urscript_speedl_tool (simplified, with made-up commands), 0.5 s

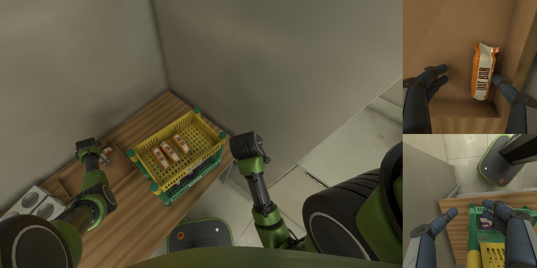R 177 703 293, 1 100 0, -67 0 -74, 44, tips 0 -31 146, 12 30 146, -12 30 147. L -550 945 407, 0 100 0, -70 -1 71, 80, tips 0 49 146, 12 -48 147, -12 -48 147. Base. Camera 971, 0 86 51, 100 0 0

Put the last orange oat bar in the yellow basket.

right: speedl(in_tool([0.000, 0.000, 0.000, 0.00, 0.00, 0.00]), a=5)
right: rq_move(166)
right: set_thumb([0.000, 0.000, 0.000])
right: set_index([0.000, 0.000, 0.000])
right: set_middle([0.000, 0.000, 0.000])
left: speedl(in_tool([-0.001, -0.001, 0.002, 0.01, 0.00, 0.00]), a=5)
left: rq_move(138)
left: set_thumb([0.000, -0.023, 0.000])
left: set_index([0.000, 0.025, 0.000])
left: set_middle([0.000, 0.025, 0.000])
set_base([0.000, 0.000, 0.000])
